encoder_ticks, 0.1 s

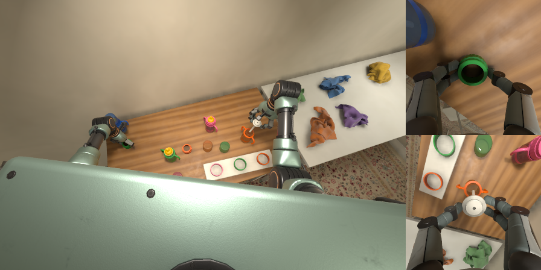R joints 20 0 84 7 -104 -49, 521 -212 206, 0 11 -99, 64 76 8, 36, tips 0 -27 145, 12 27 146, -12 27 146. L joints 8 29 54 31 -65 56, 399 492 21, 0 0 -100, -27 -96 0, 48, tips 0 32 145, 12 -33 146, -12 -32 146. Torso joints 930. Base. Camera 114 8 874, 42 5 -91, 12 -99 0
2271,2049,3009,2122,865,1495,36,0,-27,145,12,27,146,-12,27,146,2134,2373,2659,2405,1303,2688,48,0,32,145,12,-33,146,-12,-32,146,930,0,0,2048

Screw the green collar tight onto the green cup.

2260,2025,2956,2068,930,1487,22,0,-14,142,12,16,144,-12,18,144,2134,2373,2657,2405,1304,2687,33,0,10,139,12,-14,142,-12,-15,142,930,0,0,2048
